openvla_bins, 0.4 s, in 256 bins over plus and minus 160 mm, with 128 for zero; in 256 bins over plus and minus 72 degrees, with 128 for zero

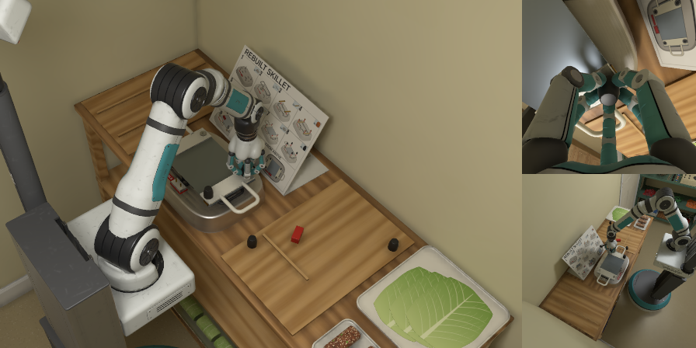R -46 -14 1919, -4 66 75, 65 59 -48, 23, tips 0 -20 146, 19 -5 147, 11 15 146, -11 15 146, -19 -6 146. Base. Camera 1556, 4 -66 -75

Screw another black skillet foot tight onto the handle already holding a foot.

128 128 128 125 180 187 13 128 117 134 144 123 139 137 141 139 119 141 138 113 125 138 128 128 128
